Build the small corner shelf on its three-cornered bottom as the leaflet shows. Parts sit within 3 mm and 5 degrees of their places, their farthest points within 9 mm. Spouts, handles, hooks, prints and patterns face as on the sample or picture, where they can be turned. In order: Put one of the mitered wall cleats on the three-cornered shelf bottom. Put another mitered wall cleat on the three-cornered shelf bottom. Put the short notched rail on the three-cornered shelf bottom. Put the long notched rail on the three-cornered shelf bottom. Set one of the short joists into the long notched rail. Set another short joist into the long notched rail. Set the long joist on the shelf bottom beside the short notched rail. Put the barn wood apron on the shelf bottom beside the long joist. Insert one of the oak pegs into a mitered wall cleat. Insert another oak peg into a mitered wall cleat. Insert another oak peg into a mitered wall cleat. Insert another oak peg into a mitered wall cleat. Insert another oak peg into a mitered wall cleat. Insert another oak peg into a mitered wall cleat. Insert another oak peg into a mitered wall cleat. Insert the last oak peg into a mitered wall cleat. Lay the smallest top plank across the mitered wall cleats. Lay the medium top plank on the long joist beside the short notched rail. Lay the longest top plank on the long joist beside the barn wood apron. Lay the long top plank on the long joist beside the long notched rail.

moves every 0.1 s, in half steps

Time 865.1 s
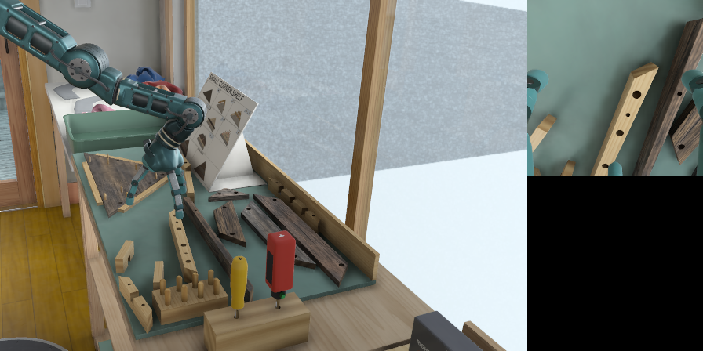C523 R444661569500600500600500507148t500416653i573542653m427542653e401578572

hold
R507498499500496497500t500502501i497498501m503498501
R520494497499488493500t500508502i490494503m510494503
R529494492500476487500t500505500i496498500m504498500
R531498488500464484500t500503499i498499499m502499499
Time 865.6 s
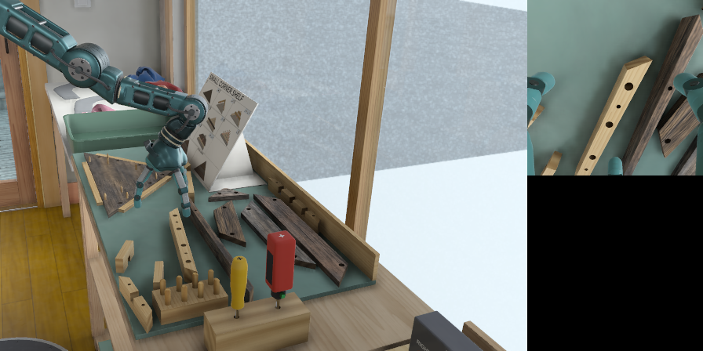C523 R449660568506600501598494519138t500422654i566538654m434538654e401578572

R522508483500452484500t500505498i500500498m500500498
R509514480499444486500t500502499i498499499m502499499
R497518477497440490500t500507500i493496500m507496500
R497514477495438494500t500507500i497498500m503498500
R503510478495436497500t500507502i490494502m510494502
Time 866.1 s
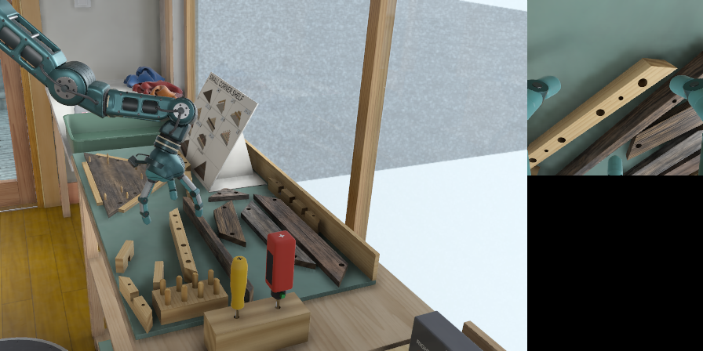C523 R451663563514599504579486560127t500429653i562536653m438536653e392589572

R511506478496436501500t500498500i499499500m501499500
R517504479495436504500t500501499i495497499m505497499
R515504480495438504500t500507499i493496499m507496499
R512506480496436501500t500511499i492495499m508495499
R509506480496436501500t500510500i490494500m510494500
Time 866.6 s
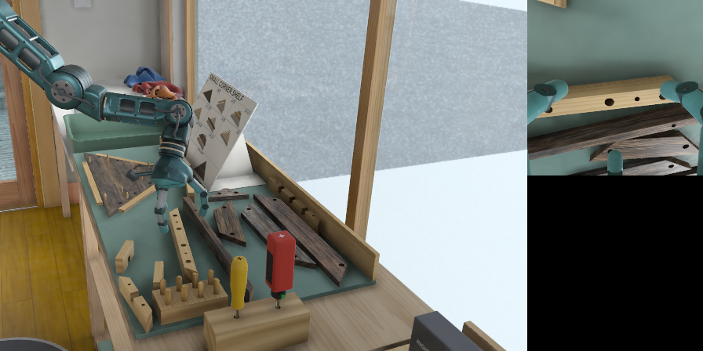C523 R454664557508599508528490595105t500438652i552530652m448530652e390591572

R509506480494436502500t500508500i490494500m510494500
R511504478494438502500t500506500i490494500m510494500
R511506478494438502500t500506500i490494500m510494500
R512506480496438501500t500507500i490494500m510494500
R511506481494436502500t500508500i490494500m510494500
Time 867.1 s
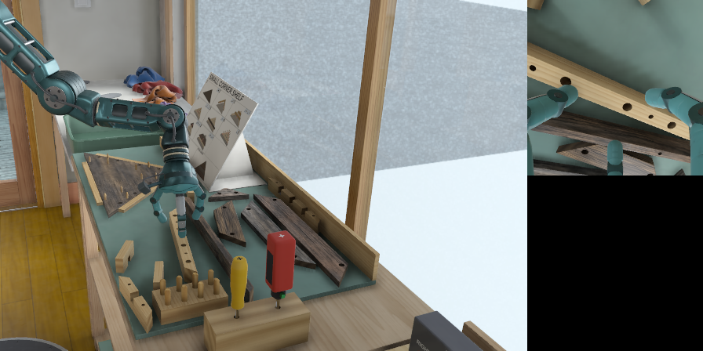C523 R457666552502600506473495596075t500449652i537522653m463522653e387594570

R509506483494436502500t500511500i489494500m511494500
R509504483493440501500t500512500i495497500m505497500
R509504483493446501500t500512500i495497500m505497500
R509502485494458499500t500506500i497498499m503498499
R507500489496470498500t500506498i488493496m512493496
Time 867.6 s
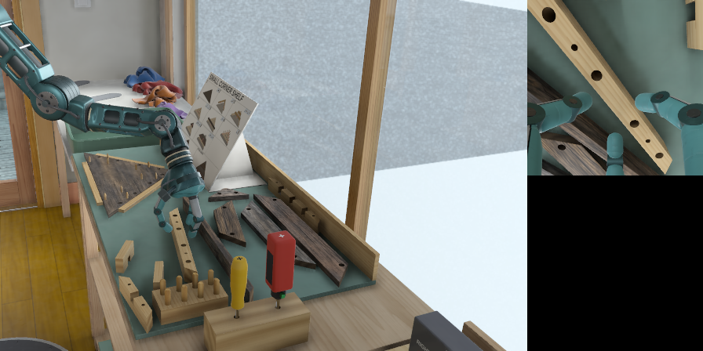C523 R459667548499600501435499576052t500464652i529517653m471517653e383597568

R505500493499482498500t500502500i499499500m501499500
Rt500503500i498499500m502499500
R500500500500498500500t500511498i490494497m510494497
Rt500501501i503502501m497502501
Rt500499501
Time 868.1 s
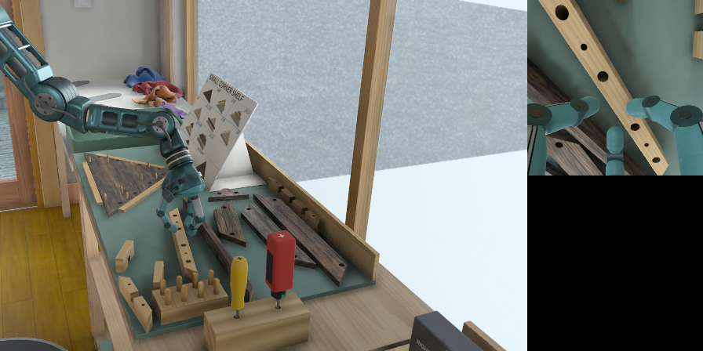C523 R460667547500600500429500570036t500471652i522512651m478512651e382597567

R500508500
R498518501
R500528500
R501532502
R503530500
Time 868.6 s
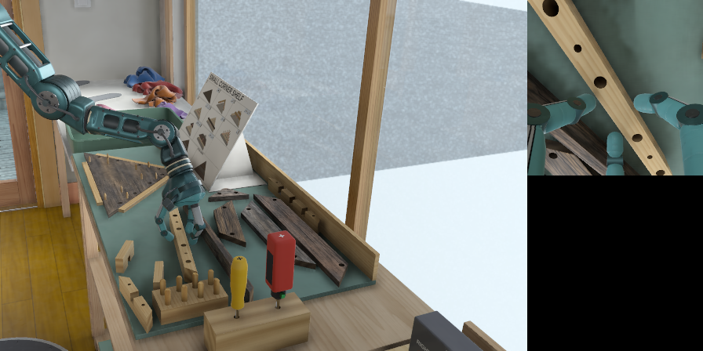C523 R460673547500600500429500570047t500468652i528516652m472516652e384596567

R501524502
R500516500
hold
hold
R500500500t500501500i499500500m501500500
Rt500506500i495497500m505497500
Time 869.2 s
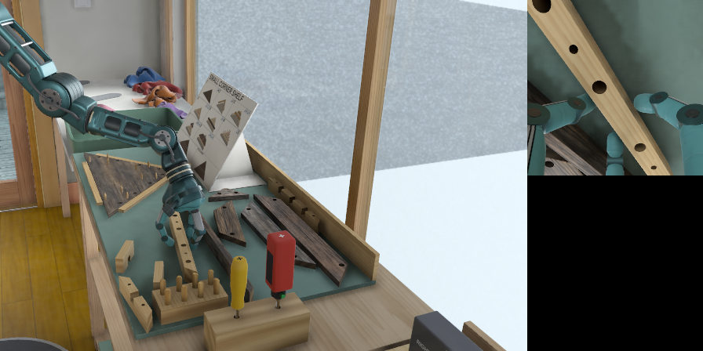C523 R460675547500600500429500570047t500468652i527516652m473516652e386595567

Rt500512500i490494500m510494500
Rt500512500i490494500m510494500
Rt500502499i496498499m504498499
Rt500503497i493496496m505497496
Rt500506496i489494494m509495495
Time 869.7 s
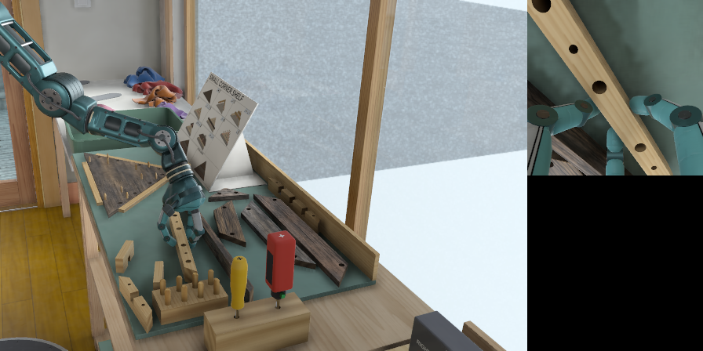C523 R460675547500600500429500570033t500476652i523513653m480512652e386595567

R499500498
hold
hold
R500496500
R501482502
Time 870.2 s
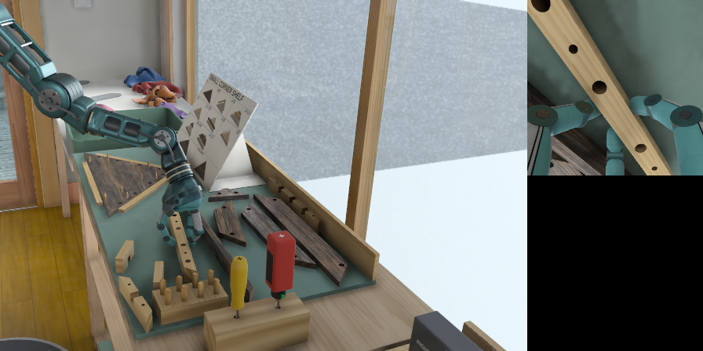C523 R459675547500600500429500570031t500477651i522513652m480511651e385595567

R498468507
R485460532500498500500
R467462562500496503500
R453458588500496503500
R442454604502496503500
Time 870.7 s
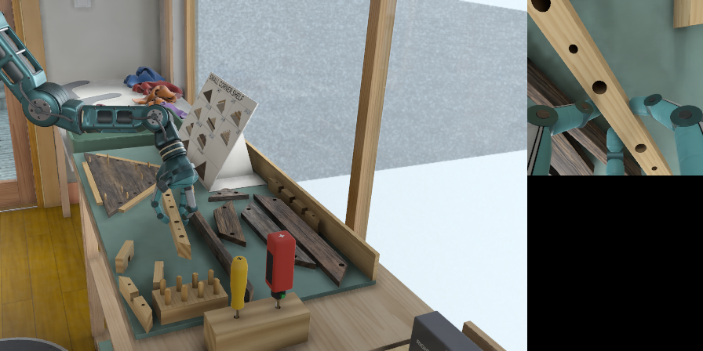C523 R453665561499600500427499568031t500477651i522513652m481511651e376602572

R437454611502494503500
R436454609502494503500
R440456601502494503500
R446460589505494503500
R458470566
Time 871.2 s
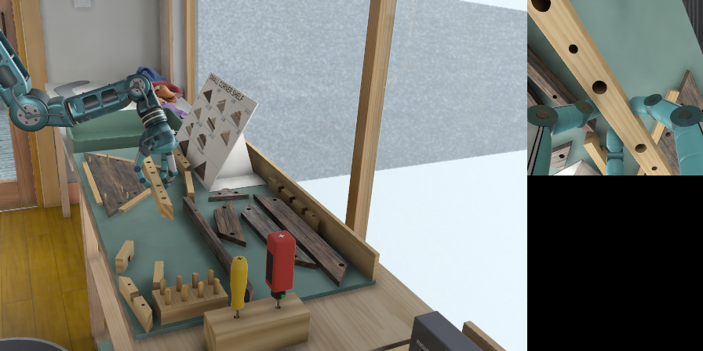C523 R437654586497600502423496564031t500477651i522513652m481511651e363609581

R472480545502498503500
R487488523
hold
hold
hold
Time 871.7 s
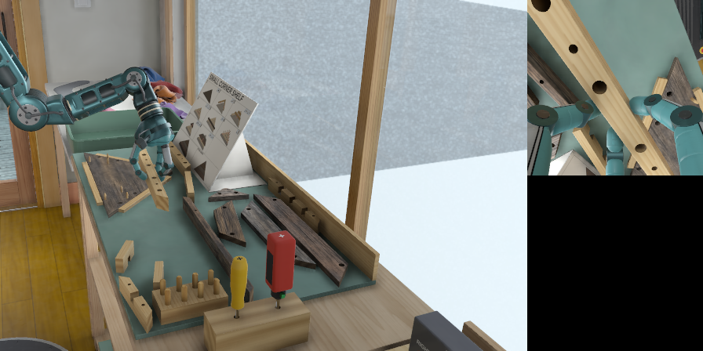C523 R435652591496600503423495564031t500477651i522513652m481511651e361609583

R500500500
B501500506
B503500518
B505500532
R501500502 B507500544
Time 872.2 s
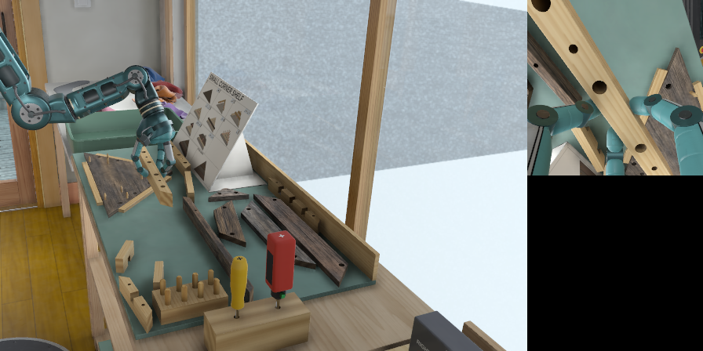C523 R435652598496600503420495559031t500477651i522513652m481511651e362609585

R501500504500498500500 B508500555
B510501565
B511501572
B512501576
B512501579
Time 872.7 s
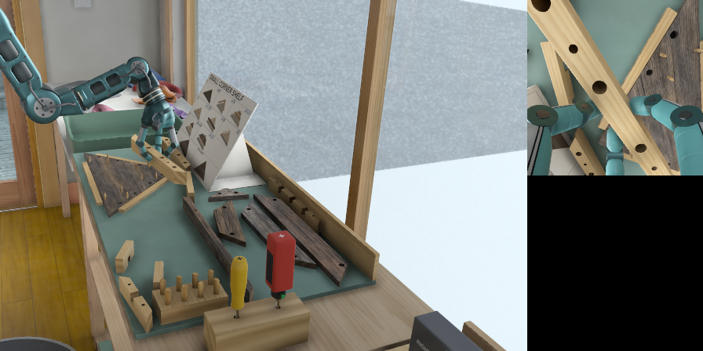C523 R430652629496600502407495537031t500477651i522513652m481511651e363609598

B513501581
B513501580
B512501577
B511501571
B510501563
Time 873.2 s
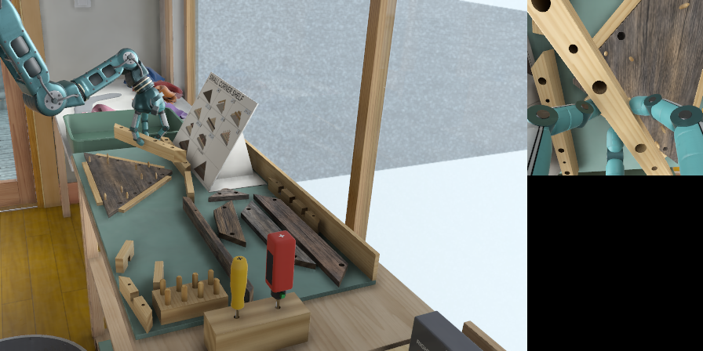C523 R416652661495600500401495511031t500477651i522513652m481511651e360609612

B508501553
B506501542
B504500530
R500498497 B503500517
R502500496
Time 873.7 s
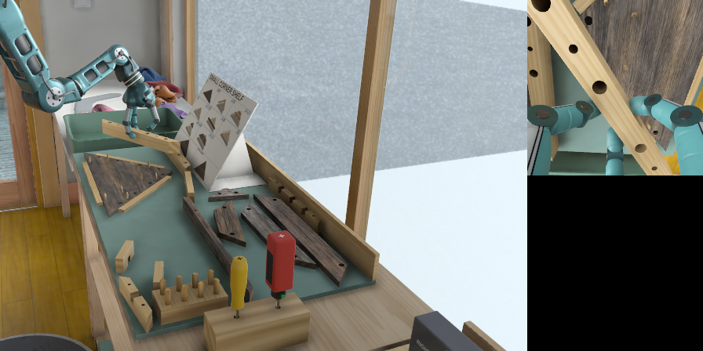C523 R408652673495600500400495499031t500477651i522513652m481511651e357609619

hold
R502500499
hold
R500498500500502500500
hold
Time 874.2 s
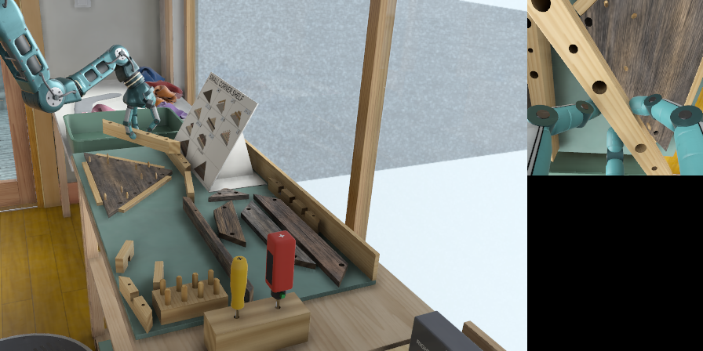C523 R408652672495600500400495500031t500477651i522513652m481511651e357609619

hold
R489512506500496497500
R479526512500490497500
R463546521499486496500
R457554526501482494500
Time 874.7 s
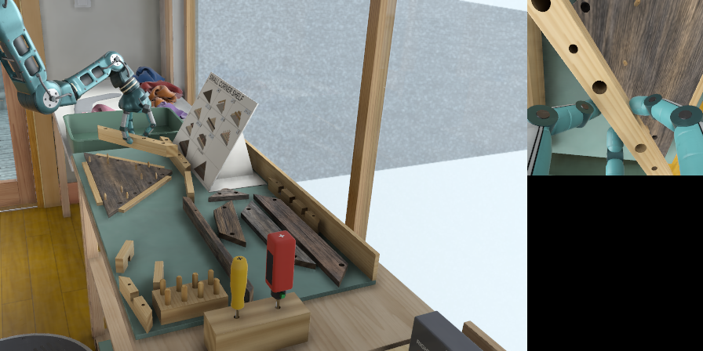C523 R403659676498600499400498493031t500477651i522513652m481511651e354610618

R459550525501484494500
R470536516502488496500
R485520510
hold
hold
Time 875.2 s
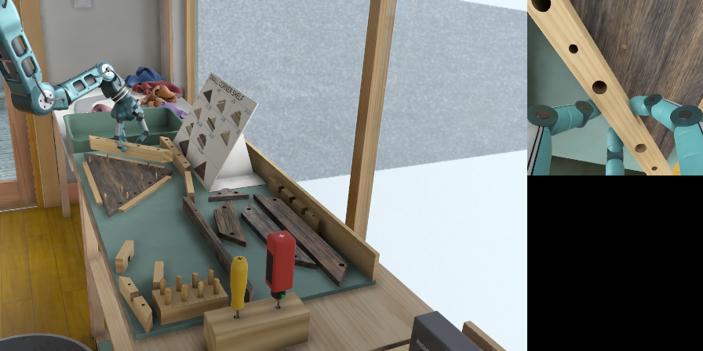C523 R398665679500600500401500486031t500477651i522513652m481511651e351611617

R500498500500498500500
hold
hold
R500502500497500502500
R500508500495502504500
